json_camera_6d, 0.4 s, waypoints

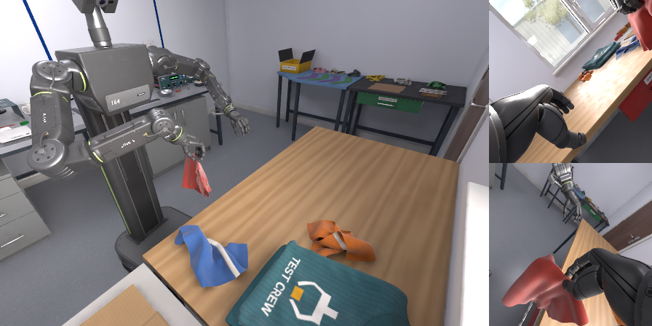R -184 -17 848, 3 84 54, 72 -40 58, 0, tips 15 38 102, 18 50 105, 3 48 104, -11 44 102, -23 46 92. L -18 -143 1130, 30 93 21, -54 -2 84, 45, tips 13 -11 105, 18 -68 106, 4 -68 105, -11 -69 102, -23 -70 92. Base. Camera 1412, -3 -84 -54
{"right": {"position": [-0.184, -0.017, 0.848], "rotation": [-0.698, -0.369, 0.614, 0.716, -0.396, 0.575], "gripper": 0.000, "thumb": [0.015, 0.038, 0.102], "index": [0.018, 0.050, 0.105], "middle": [0.003, 0.048, 0.104], "ring": [-0.011, 0.044, 0.102], "little": [-0.023, 0.046, 0.092]}, "left": {"position": [-0.018, -0.143, 1.130], "rotation": [-0.790, 0.363, -0.495, -0.537, -0.019, 0.843], "gripper": 0.045, "thumb": [0.013, -0.011, 0.105], "index": [0.018, -0.068, 0.106], "middle": [0.004, -0.068, 0.105], "ring": [-0.011, -0.069, 0.102], "little": [-0.023, -0.070, 0.092]}, "base": [0.000, 0.000, 0.000]}

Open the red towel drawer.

{"right": {"position": [-0.183, -0.017, 0.848], "rotation": [-0.698, -0.369, 0.614, 0.716, -0.396, 0.576], "gripper": 0.000, "thumb": [0.015, 0.050, 0.096], "index": [0.017, 0.039, 0.101], "middle": [0.003, 0.045, 0.103], "ring": [-0.011, 0.044, 0.102], "little": [-0.023, 0.046, 0.092]}, "left": {"position": [-0.017, -0.142, 1.130], "rotation": [-0.790, 0.361, -0.496, -0.538, -0.019, 0.843], "gripper": 0.045, "thumb": [0.013, -0.010, 0.105], "index": [0.017, -0.068, 0.106], "middle": [0.004, -0.068, 0.105], "ring": [-0.011, -0.069, 0.102], "little": [-0.023, -0.070, 0.092]}, "base": [0.000, 0.000, 0.000]}
